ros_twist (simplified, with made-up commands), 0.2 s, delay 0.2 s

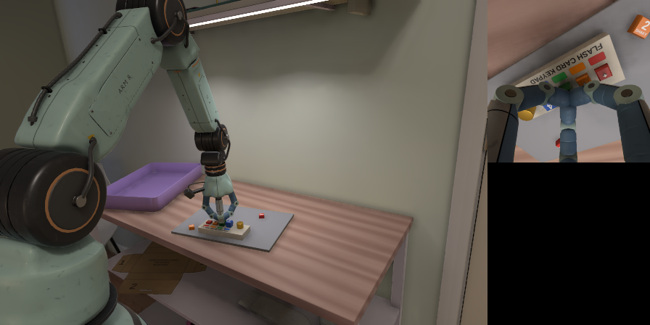R 451 138 41, 1 -1 -100, 75 67 1, 0, tips 0 -6 131, 6 3 132, -8 4 132. Base. Camera -174 -452 476, 75 59 -29, 60 -80 -7

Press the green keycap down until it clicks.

twist: {linear: {x: -0.007, y: 0.027, z: 0.050}, angular: {x: -0.01, y: 0.03, z: 0.04}}
gripper: {position: 0.000}
thumb: {thumb_x: 0.000, thumb_y: -0.028, thumb_z: 0.008}
index: {index_x: 0.029, index_y: 0.016, index_z: 0.014}
middle: {middle_x: -0.025, middle_y: 0.011, middle_z: 0.013}
cmd_vel: {linear: {x: 0.000, y: 0.000}, angular: {z: 0.00}}
